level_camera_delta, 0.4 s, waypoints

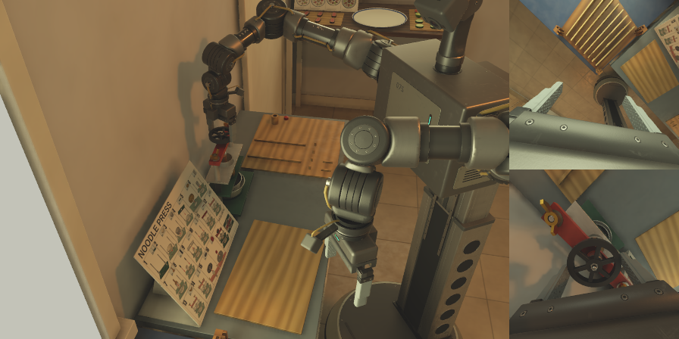R -145 895 1359, 0 100 1, 76 1 -64, 91. L 143 697 570, 0 100 0, -31 0 95, 110. Base. Camera 1168, -2 61 79, 100 4 0

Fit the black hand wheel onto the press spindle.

R500500500500500500513 B500500500
